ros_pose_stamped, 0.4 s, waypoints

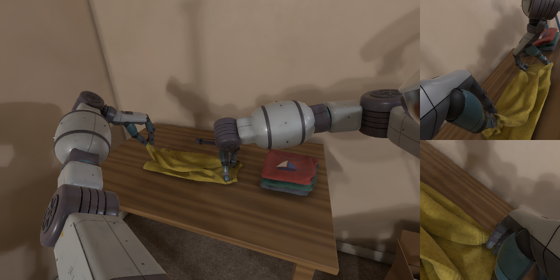R 835 -20 19, 4 -1 -100, 85 -53 4, 82, tips 13 -17 150, 30 88 154, 6 82 154. L 975 281 132, 7 -25 -97, -24 93 -26, 0, tips 22 -50 154, 30 -68 156, 6 -63 155. Base. Camera 139 238 551, 85 -23 -48, -29 -96 -5
right_pose: {position: {x: 0.8347, y: -0.0199, z: 0.0194}, orientation: {x: 0.875, y: 0.483, z: 0.012, w: 0.015}}
right_gripper: {position: 0.0820}
right_thumb: {thumb_x: 0.0130, thumb_y: -0.0173, thumb_z: 0.1496}
right_index: {index_x: 0.0296, index_y: 0.0880, index_z: 0.1542}
right_middle: {middle_x: 0.0060, middle_y: 0.0823, middle_z: 0.1539}
left_pose: {position: {x: 0.9752, y: 0.2808, z: 0.1316}, orientation: {x: -0.125, y: 0.983, z: -0.130, w: 0.017}}
left_gripper: {position: 0.0000}
left_thumb: {thumb_x: 0.0216, thumb_y: -0.0496, thumb_z: 0.1543}
left_index: {index_x: 0.0305, index_y: -0.0679, index_z: 0.1558}
left_middle: {middle_x: 0.0060, middle_y: -0.0630, middle_z: 0.1550}
base: {forward: 0.0000, left: 0.0000, turn_left: 0.000}

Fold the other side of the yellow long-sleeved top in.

right_pose: {position: {x: 0.8351, y: -0.0203, z: 0.0166}, orientation: {x: 0.875, y: 0.483, z: 0.011, w: 0.014}}
right_gripper: {position: 0.0831}
right_thumb: {thumb_x: 0.0131, thumb_y: -0.0174, thumb_z: 0.1498}
right_index: {index_x: 0.0296, index_y: 0.0889, index_z: 0.1546}
right_middle: {middle_x: 0.0059, middle_y: 0.0833, middle_z: 0.1544}
left_pose: {position: {x: 0.9883, y: 0.2768, z: 0.0939}, orientation: {x: -0.120, y: 0.986, z: -0.116, w: 0.015}}
left_thumb: {thumb_x: 0.0232, thumb_y: -0.0680, thumb_z: 0.1482}
left_index: {index_x: 0.0294, index_y: -0.0547, index_z: 0.1509}
left_middle: {middle_x: 0.0065, middle_y: -0.0567, middle_z: 0.1517}
base: {forward: 0.0000, left: 0.0001, turn_left: 0.000}
